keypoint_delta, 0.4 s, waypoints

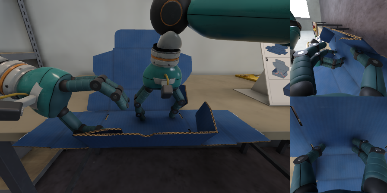R 35 172 298, -4 98 21, -100 -3 -5, 68, tips 0 -43 146, 12 42 147, -12 42 146. L -62 122 196, 89 45 3, -45 89 0, 60, tips 0 39 145, 12 -38 147, -12 -38 147. Base. Head 0 22. Camera 973, 0 37 93, 100 0 0

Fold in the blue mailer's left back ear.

R504511501500501499491498498t500498501i500504501m500500500 L430480540498504500502496500t500500500i500500500m500500500 B501500500
